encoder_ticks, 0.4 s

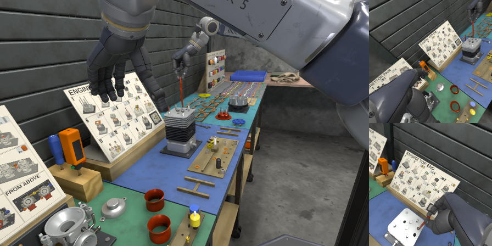R joints 33 86 -80 78 72 -61 42, 620 -77 309, -5 25 -97, 98 18 0, 0, tips 15 37 124, 16 54 125, 6 45 63, -10 42 56, -22 42 51. L joints 80 76 -55 81 92 -90 -20, 461 437 357, -6 -17 -98, -94 34 0, 96, tips 15 23 117, 21 -117 118, 4 -117 119, -13 -117 115, -28 -115 94. Torso joints 671. Base. Camera 231 735 457, 39 -84 -37, -91 -41 -4
2419,3021,1138,2940,2867,1355,2526,0,15,37,124,16,54,125,6,45,63,-10,42,56,-22,42,51,2958,2910,1421,2964,3099,1019,1823,96,15,23,117,21,-117,118,4,-117,119,-13,-117,115,-28,-115,94,671,0,0,2048

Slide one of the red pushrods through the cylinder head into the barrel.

2432,3012,1136,2960,2850,1371,2538,0,17,50,120,19,42,120,6,44,63,-11,42,56,-22,42,51,2958,2910,1421,2965,3099,1019,1823,96,15,23,117,22,-117,118,3,-117,118,-13,-117,115,-28,-115,94,671,0,0,2048
